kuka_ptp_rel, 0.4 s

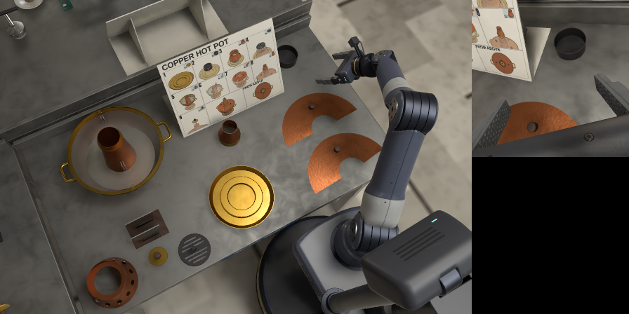R joints 35 45 77 55 51 83, 612 -215 914, 61 35 -71, 48 -88 -2, 110. Torso joints 441. Base. Camera 32 483 2195, 31 -19 -93, -46 -89 3

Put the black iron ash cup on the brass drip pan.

PTP_REL {A1 -6.07, A2 13.18, A3 -19.98, A4 -11.93, A5 -2.96, A6 19.27}
